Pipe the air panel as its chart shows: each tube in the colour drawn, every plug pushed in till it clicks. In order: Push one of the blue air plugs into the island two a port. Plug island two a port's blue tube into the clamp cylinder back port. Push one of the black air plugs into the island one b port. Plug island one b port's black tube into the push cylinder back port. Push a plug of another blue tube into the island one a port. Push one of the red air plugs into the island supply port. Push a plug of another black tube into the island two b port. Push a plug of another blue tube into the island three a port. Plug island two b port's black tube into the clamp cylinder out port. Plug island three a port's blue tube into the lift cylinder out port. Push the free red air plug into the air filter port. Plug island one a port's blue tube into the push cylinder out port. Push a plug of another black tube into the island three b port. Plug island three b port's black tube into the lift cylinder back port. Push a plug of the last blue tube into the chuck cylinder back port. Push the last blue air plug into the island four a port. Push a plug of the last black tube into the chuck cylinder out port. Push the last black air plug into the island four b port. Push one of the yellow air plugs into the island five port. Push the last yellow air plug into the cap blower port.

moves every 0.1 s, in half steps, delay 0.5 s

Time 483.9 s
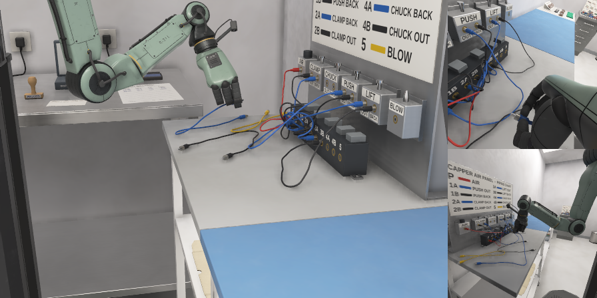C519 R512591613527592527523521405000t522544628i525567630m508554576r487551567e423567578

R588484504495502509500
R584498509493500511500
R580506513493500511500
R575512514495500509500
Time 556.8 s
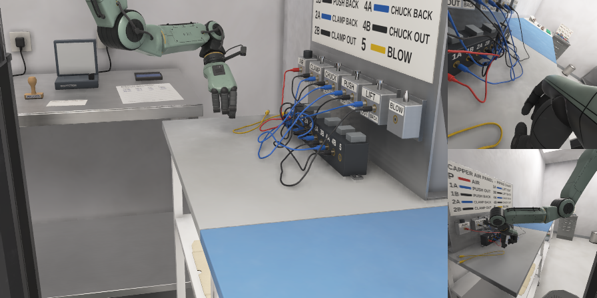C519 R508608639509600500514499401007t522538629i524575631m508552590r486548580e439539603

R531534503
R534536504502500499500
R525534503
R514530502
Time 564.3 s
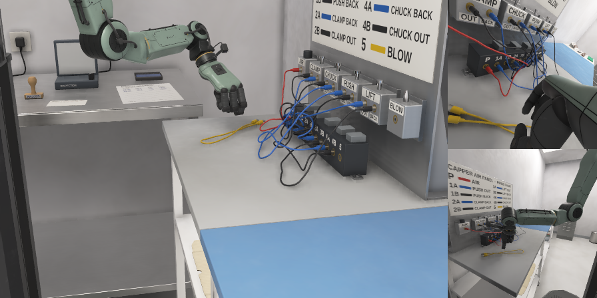C519 R511606645511599508561499420010t522535629i523577631m508552589r486549579e430544595

R503506503502498499500
hold
hold
R507514512495498491500t500501500i500499500
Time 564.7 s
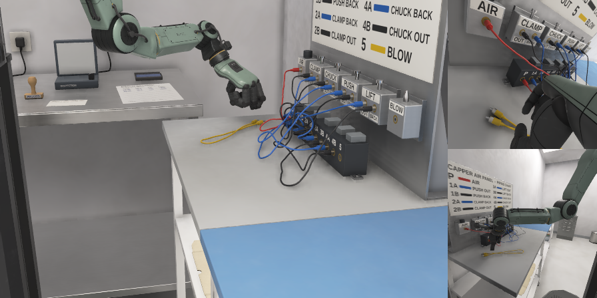C519 R522607660510599513579500439010t522535629i523577631m508552589r486549579e436541601

R514528524489496483500
R515536529489496483500
R513538526492498483500
R506532513
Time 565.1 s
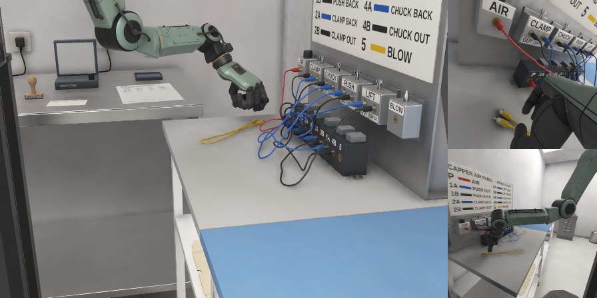C519 R524609662510599514581500442010t522535629i523577631m508552589r486549579e437540602

R500524503
R491512502
R485504507500498500500
R479504509
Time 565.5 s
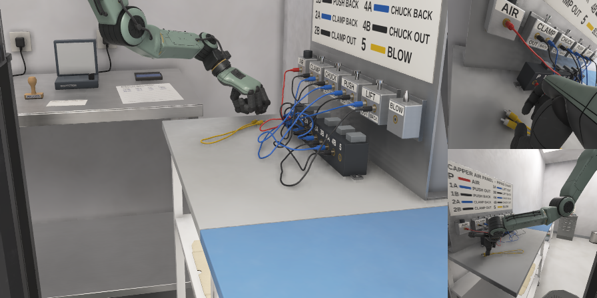C519 R527614666519598508582489444009t522536629i523576631m508552589r486549579e440537609

R476502512
R474500513501500502500
R476500512504500505500
R482502507508498514500
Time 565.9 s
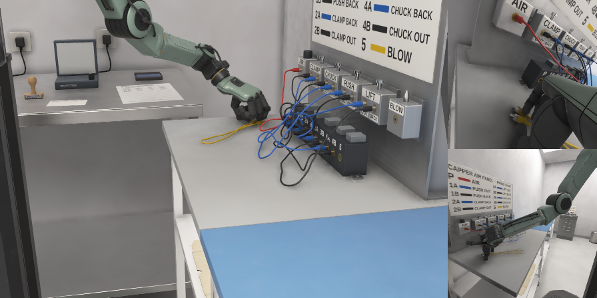C519 R527619668523597507581485444009t522536629i523576631m508552589r486549579e442534613

R490504503512496521500
R497508500510496515500
R502510499506498508500
hold
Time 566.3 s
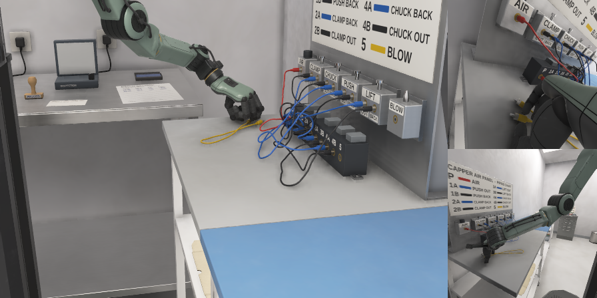C519 R522620670522597507582485445009t522536629i523576631m508552589r486549579e439535613

hold
hold
hold
hold
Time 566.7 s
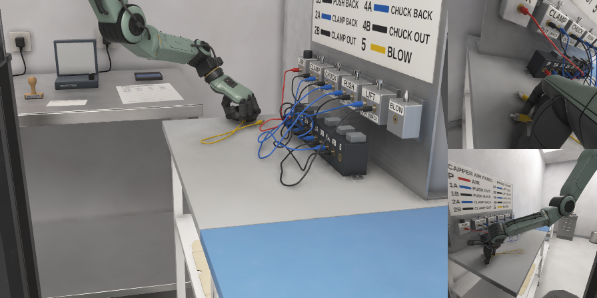C519 R519621671512598514584498446009t522536629i523576631m508552589r486549579e438536610

R500502500
Ri500498500
R500504500t500504500i501495500
hold
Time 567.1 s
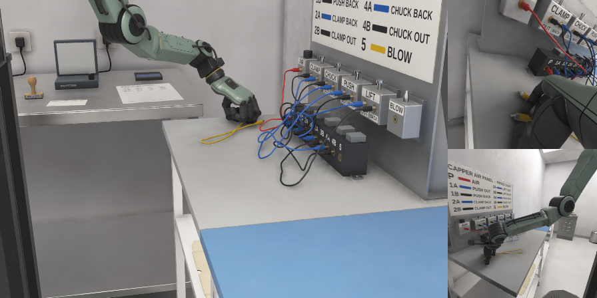C519 R519622671510598515584499446009t522536628i523576631m508552589r486549579e439536609

Ri501495500
Ri500495500
Ri500495500
Rt500498500i500500499
Rt500501499i500498498m500500498r500500498
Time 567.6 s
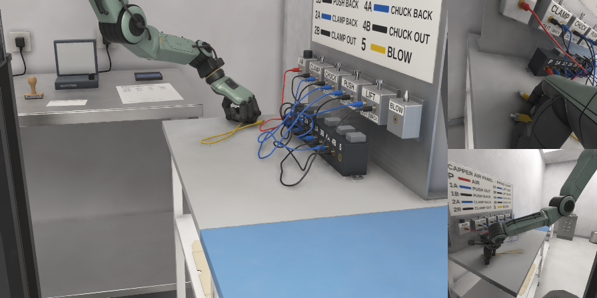C519 R519622671510598515584499446007t522537628i524574631m508552589r486549579e439536610

Rt501504498i501496497m500500496r500500496
hold
Rt500506498i501495498m500500496r500500497
Ri501495499m500500496r500500497
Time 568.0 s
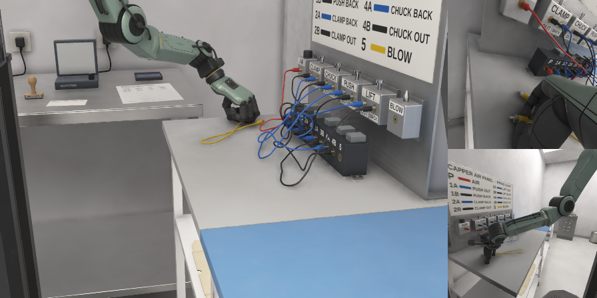C519 R519622671510598515584499446002t522540628i524569631m508552589r486549579e439536610

Rm500500496r500500497
Rm500500496r500501497
Rt500506498i500494498m500500496r500501497
R500498500t501508497i501493497m500500496r500501497
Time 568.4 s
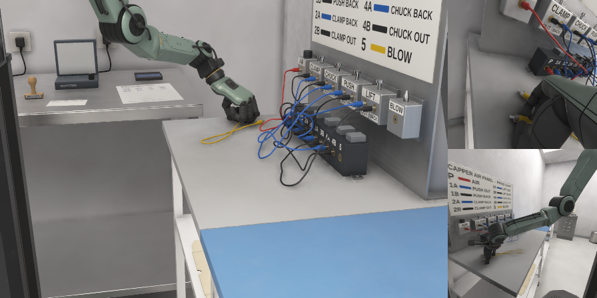C519 R519622671510598515584499446001t523540627i525568629m508552586r487549576e439536610

R499474496501502502500t502515494i503487493m500501498r500501498
R498446488501506504500t503522488i504480487r500501498
R494432474502512506500m500501499r500501498
R489428458505518509500t503522487i500480487r500501498
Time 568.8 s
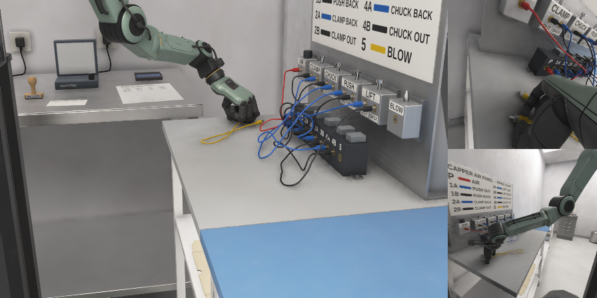C519 R519622671510598515584499446000t523541627i525568630m508552581r487549573e439536610

R485432440506520511500
R485438430504522512500t504522488m500500499
R488452418504524512500
R492466407506524511500
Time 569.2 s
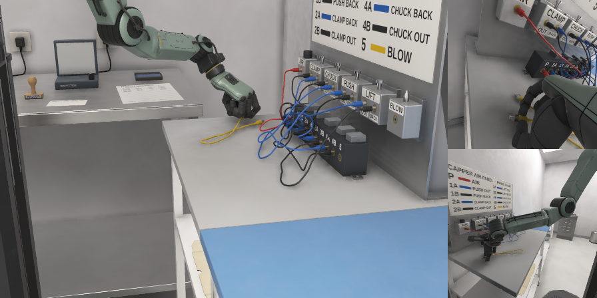C519 R519616670509598515583501444000t522542628i529566630m508553578r486550570e437538607

R495476401506522511500
R497482397506522511500
R498484396506522508500
R498484396506524508500
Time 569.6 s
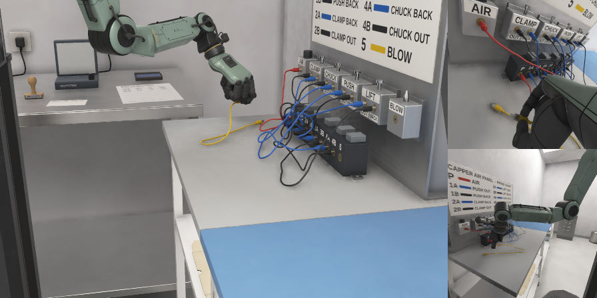C519 R515601658505598518573509433000t522542628i525566630m508554577r486551568e433542598

R500486398506524508500
R502488398506522508500
R507492397509522508500
R512496398509524508500
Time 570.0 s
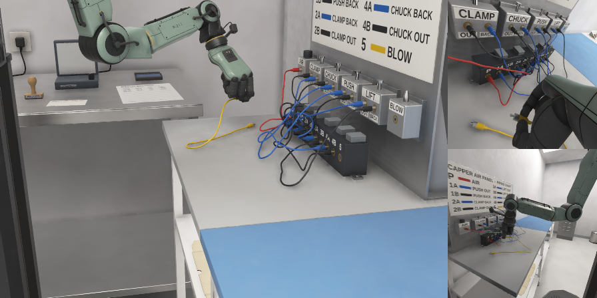C519 R514595637501597524560519422000t523543628i525566630m508554576r486551568e429546587

R518500398508524507500
R521500398508522504500
R522502397508522504500
R522502400509524505500
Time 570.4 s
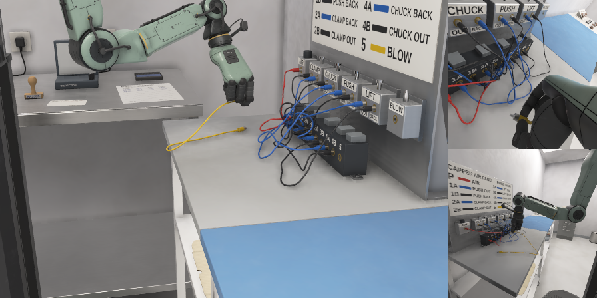C519 R514592615500596529544527414000t523543628i525566630m508554576r486551568e425548578

R527504403508524504500
R533508407508522504500
R546514417507518502500
R560522428506516501500
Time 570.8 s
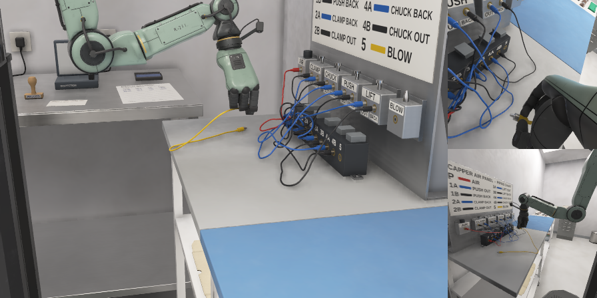C519 R518591592501593537527536411000t523543628i525566630m508554576r486551568e425548573

R567530443504514502500
R570536456503512500500
R570540469
R567544484499504498500
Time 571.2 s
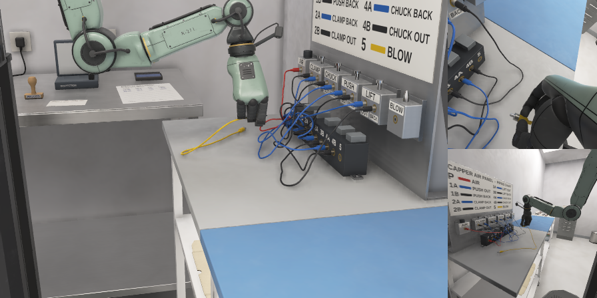C519 R524592571504589545510544411000t523543628i525566630m508554576r486551568e430547570

R563544493
R562544497499500498500
R556538499
R550530501
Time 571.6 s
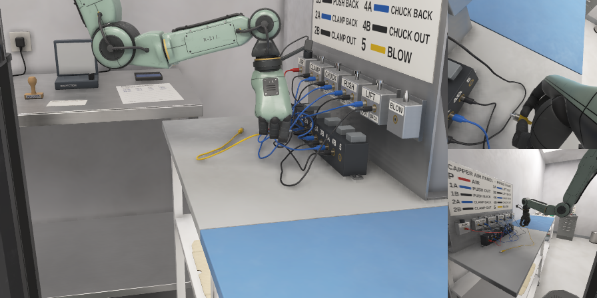C519 R538598558508587548500549413000t523543628i525566630m508554576r486551568e444543566

R541520503
R531512503
R518506503
Rt502521488
